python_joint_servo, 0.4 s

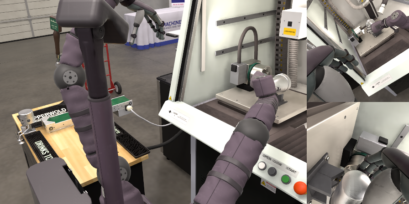R joints -23 60 2 52 -131 -9 31, 873 182 299, 94 0 -34, 0 100 0, 57, tips 16 3 141, 21 75 141, 3 75 141, -13 67 136, -28 69 121. L joints 2 -15 18 62 -20 99 1, 334 360 581, 0 -3 -100, -100 0 0, 114, tips 15 24 137, 21 -109 141, 4 -109 140, -13 -110 136, -28 -111 118. Torso joints 520. Camera -254 -581 820, 49 77 -41, 83 -56 -6
right.servo_j([-0.408, 1.043, 0.030, 0.912, -2.292, -0.151, 0.543])
right.gripper.move(0.057)
right.move_thumb(0.016, 0.003, 0.141)
right.move_index(0.021, 0.075, 0.141)
right.move_middle(0.003, 0.075, 0.141)
right.move_ring(-0.013, 0.067, 0.136)
right.move_little(-0.028, 0.069, 0.121)
left.servo_j([0.029, -0.268, 0.308, 1.081, -0.349, 1.730, 0.021])
left.gripper.move(0.114)
left.move_thumb(0.015, 0.024, 0.137)
left.move_index(0.021, -0.109, 0.141)
left.move_middle(0.004, -0.109, 0.140)
left.move_ring(-0.013, -0.110, 0.136)
left.move_little(-0.028, -0.111, 0.118)
torso.move(0.520)

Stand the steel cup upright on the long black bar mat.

right.servo_j([-0.341, 0.843, 0.213, 1.189, -2.331, -0.071, 0.477])
right.gripper.move(0.042)
right.move_thumb(0.014, 0.034, 0.136)
right.move_index(0.020, 0.054, 0.136)
right.move_middle(0.004, 0.062, 0.137)
right.move_ring(-0.012, 0.064, 0.135)
right.move_little(-0.028, 0.069, 0.120)
left.servo_j([0.032, -0.278, 0.154, 1.121, -0.138, 1.699, 0.032])
